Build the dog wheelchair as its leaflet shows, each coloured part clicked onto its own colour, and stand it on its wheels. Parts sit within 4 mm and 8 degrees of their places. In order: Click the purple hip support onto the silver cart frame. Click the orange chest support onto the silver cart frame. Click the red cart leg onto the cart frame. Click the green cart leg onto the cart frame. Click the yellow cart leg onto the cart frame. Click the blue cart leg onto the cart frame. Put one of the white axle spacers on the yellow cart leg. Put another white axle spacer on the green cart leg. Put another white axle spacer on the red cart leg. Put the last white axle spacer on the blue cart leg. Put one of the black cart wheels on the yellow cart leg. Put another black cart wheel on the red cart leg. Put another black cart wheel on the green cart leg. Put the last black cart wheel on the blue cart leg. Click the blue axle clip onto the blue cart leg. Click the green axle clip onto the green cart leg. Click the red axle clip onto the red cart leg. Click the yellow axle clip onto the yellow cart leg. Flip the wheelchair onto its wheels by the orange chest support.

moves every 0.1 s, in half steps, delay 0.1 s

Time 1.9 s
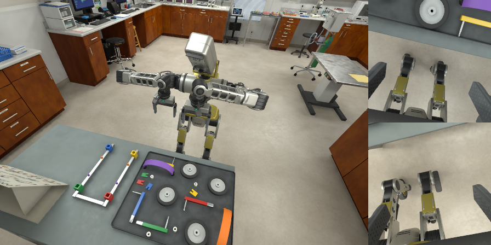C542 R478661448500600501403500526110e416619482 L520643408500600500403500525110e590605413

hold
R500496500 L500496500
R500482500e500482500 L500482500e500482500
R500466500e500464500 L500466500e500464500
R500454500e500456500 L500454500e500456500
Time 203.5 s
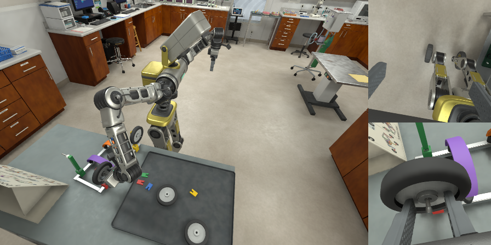C542 R415678355428562531540500592038e435587378 L556621534500600500476500403110e548597599

hold
hold
hold
hold
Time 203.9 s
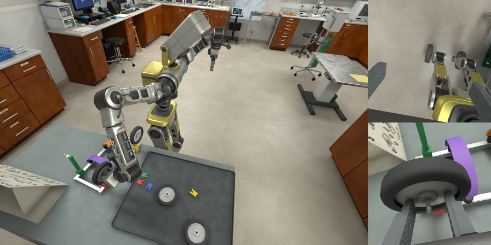C542 R415678355428562531540500592038e435587378 L556621534500600500476500403110e548597599

hold
hold
hold
hold
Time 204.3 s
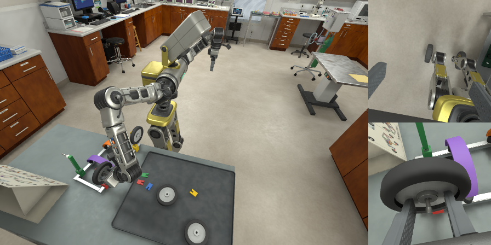C542 R415678355428562531540500592038e435587378 L556621534500600500476500403110e548597599

hold
hold
hold
hold
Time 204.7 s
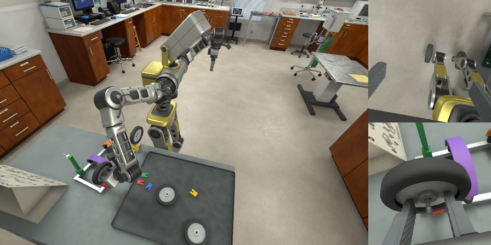C542 R415678355428562531540500592038e435587378 L556621534500600500476500403110e548597599

hold
hold
hold
hold
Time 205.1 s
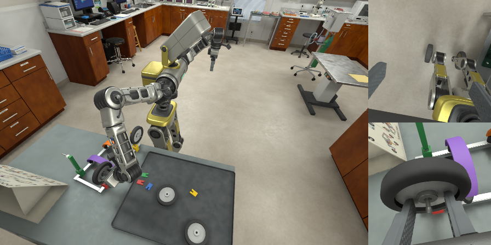C542 R415678355428562531540500592038e435587378 L556621534500600500476500403110e548597599

hold
hold
hold
R510490495
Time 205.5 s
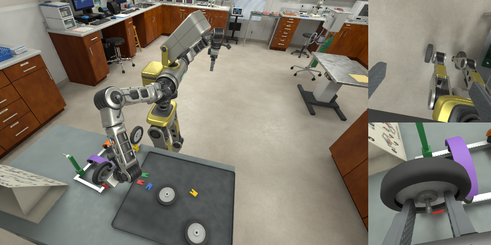C542 R415678355428562531540500592038e435587378 L556621534500600500476500403110e548597599

R529478488498502499500
R558472476491510496500e500502500
R586476463478518493504e502510494
R610494452461528487500e506518487
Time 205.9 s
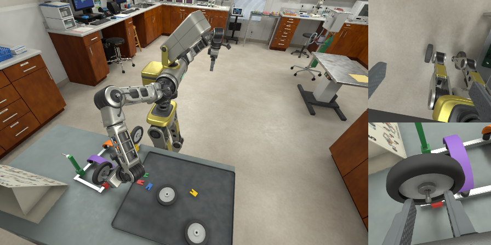C542 R424673351431565532545504589038e436588378 L556621534500600500476500403110e548597599

R623514446450538482500e512524482
R625524443445542479500e514530478
R625526443442542479500e517530478
R623528442442544479500e522530476
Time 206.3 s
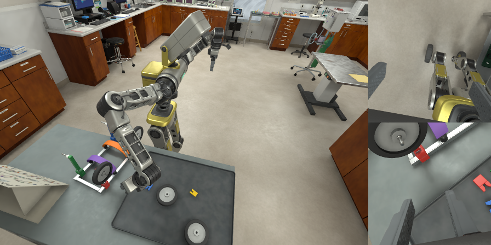C542 R451676339448583521569527567042e439593373 L556621534500600500476500403110e548597599

R622528440443544478500e528532475
R622528440443542478500e533534474
R622530440442542479500e539540473
R620530439442544479500
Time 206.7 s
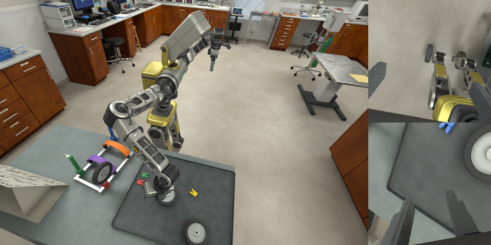C542 R478682327465594497590535527042e446601368 L556621534500600500476500403110e548598599

R618530438443544478500
R616532439443542478500
R613532439442542479500
R608534443444540480500
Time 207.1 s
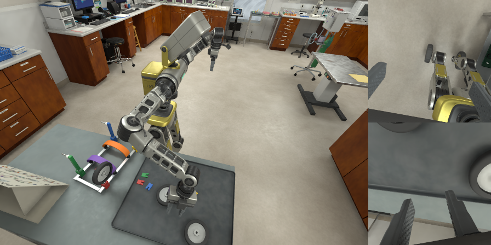C542 R503688313474591467596522483042e460615362 L556621534500600500476500403110e548598599

R597534449450536482500
R569530463463526488500
R537524479478514493500
R514514490489506498500
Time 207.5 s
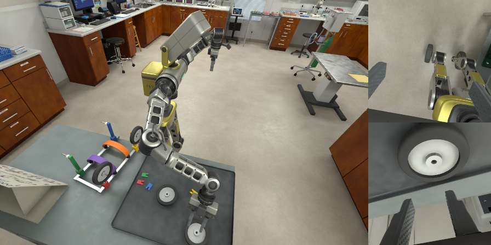C542 R521695304473580447590502457042e475628361 L556621534500600500476500403110e548598599

hold
hold
hold
hold
hold
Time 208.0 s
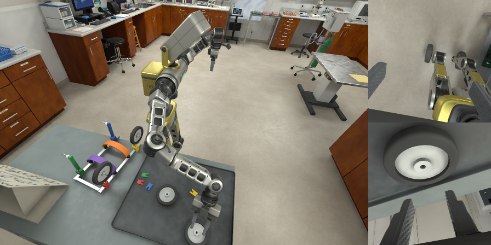C542 R522696303472579445589500455042e476628361 L556621534500600500477500403110e548598599

R498502499
R497502498
hold
hold
hold
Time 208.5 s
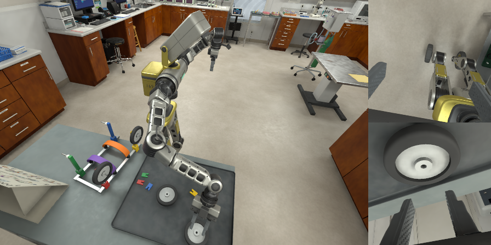C542 R522697303472579445589500455042e475628361 L556621534500600500476500403110e548598599

R502514501
R502532501
R503548502e519514503
R502554504
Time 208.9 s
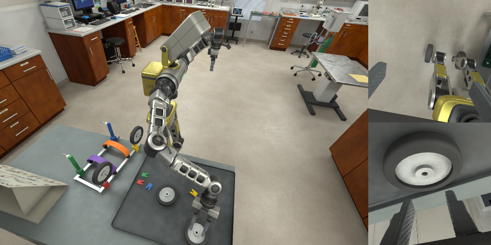C542 R522703303472579445589500455042e478631362 L556621534500600500476500403110e548597599

R502542501
R499528502
R500514500
hold
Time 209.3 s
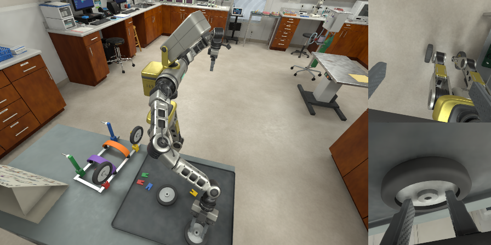C542 R522709304472578445589500455042e480633363 L556621534500600500476500403110e548597599

hold
R500502500501500498460
R500502500501500498460
R500502500500500500477
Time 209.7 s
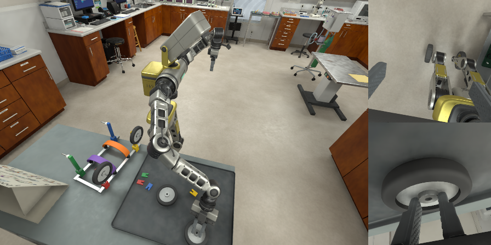C542 R522709304472579445589500455023e480633363 L556621534500600500477500403110e548597599

hold
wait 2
R500490500
R501474503
R498450506503502495500
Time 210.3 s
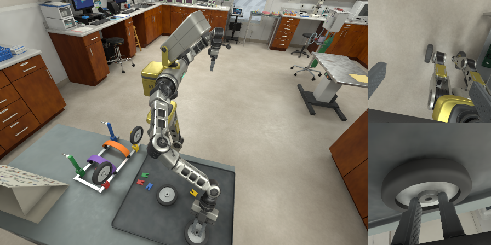C542 R522706304473579445589499455024e479632362 L556621534500600500476500403110e548598599

R495430516509502489500
R487418539521500475500
R480414564532500458500
R476410577539500451500
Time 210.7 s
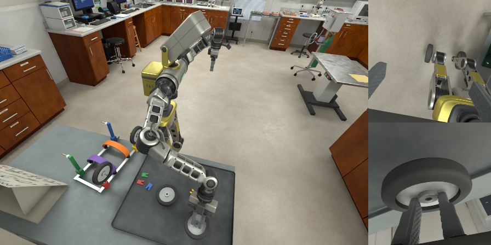C542 R520690312488589456588489454024e463617361 L556621534500600500476500403110e548597599

R476410582541500451500
R477410583542500449500
R478408586544500447500e395442559
R476406585545500446500e396472566
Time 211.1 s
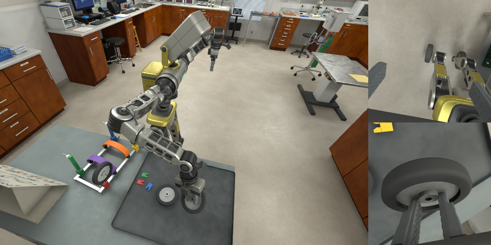C542 R515670330524596485581472448024e440599371 L556621534500600500476500403110e548597599

R476404585543500444500e403496569
R476404585543500444500e408518572
R476402585545500446500e420536569
R479406577541498451500
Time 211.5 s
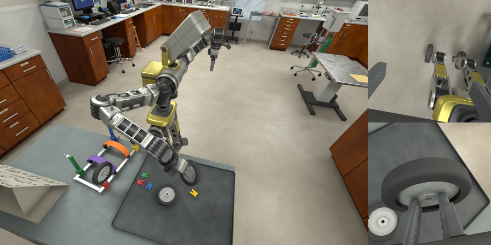C542 R510649348561578513566459436024e420601386 L556621534500600500477500403110e548597599

R479416565535498456500
R484438547526500467500
R492460528516500479500
R497480512508498491500
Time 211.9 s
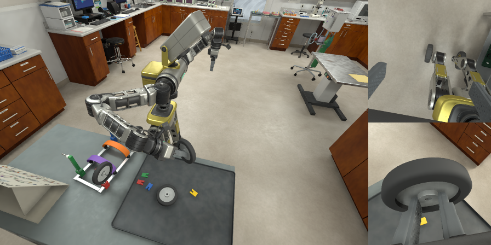C542 R506635359578557526556457429024e413607395 L555621534500600500477500403110e548597599

hold
R500500500
hold
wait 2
B496500500
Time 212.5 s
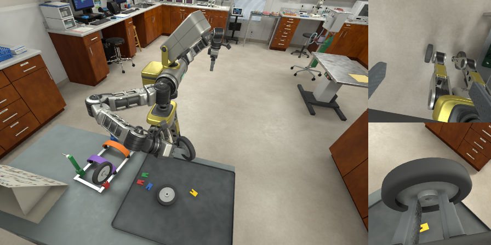C542 R506634359578556528556458428024e413608395 L556621534500600500476500403110e548597599

B483500500
B467500499
B458500499
B458500499
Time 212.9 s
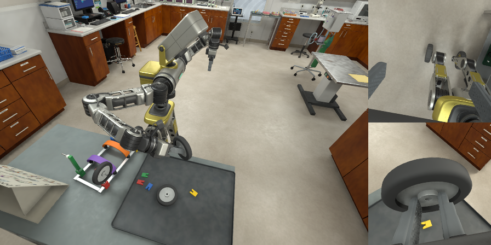C542 R497635361578556528556458428024e401608398 L547621536500600500476500403110e536597602

B468500500
R506500499500500500500 B485500500
B498500496
R507502500 B503500489
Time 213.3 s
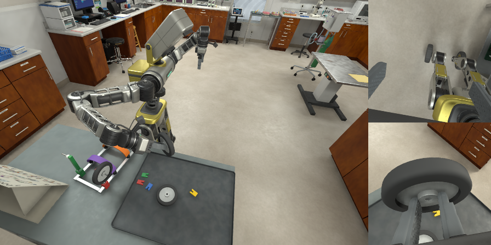C542 R485634364579556527555457428024e392608401 L535621539500600500476500403110e528597603

B502500479
R496500500 B501500470
B500500462
L501500498 B499500454
